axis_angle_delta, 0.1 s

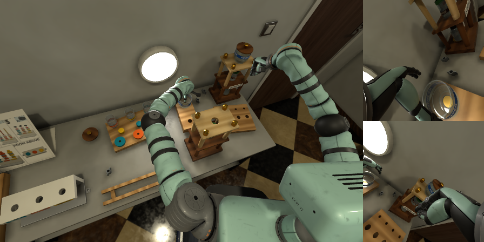R 646 -35 407, 0 0 -100, 96 26 0, 0, tips 13 38 101, 21 41 105, 4 41 105. L 678 259 164, 0 0 -100, -100 6 0, 81, tips 13 20 97, 18 -99 98, 3 -100 100. Base. Camera 28 286 965, 50 -2 -87, 9 -99 7

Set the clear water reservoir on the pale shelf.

right position: 0.0 0.0 0.0; thumb: 0.0 -0.1 0.0; index: 0.0 -0.1 0.0; middle: 0.0 0.0 0.0
left position: 0.0 0.1 -0.5; thumb: 0.0 0.1 0.1; index: 0.0 0.0 0.0; middle: 0.0 0.0 0.0
base: 0.0 0.0 0.0
